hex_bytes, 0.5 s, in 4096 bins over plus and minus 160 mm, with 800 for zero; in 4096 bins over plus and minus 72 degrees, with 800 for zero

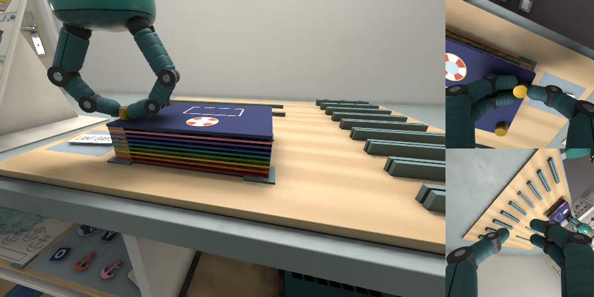R 449 -120 240, -59 80 8, -68 -44 -59, 27, tips 0 -23 145, 12 22 146, -12 21 146. L -109 57 212, 1 100 -1, -100 1 -10, 11, tips 0 17 129, 12 -11 131, -12 -12 131. Base. Head 13 25. Camera 896, 0 42 91, 100 0 0

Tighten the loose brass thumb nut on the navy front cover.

800800800800800800C98800800800800800800800800800804801801800800800D5C80088282D80076684280075F83B800800800800800
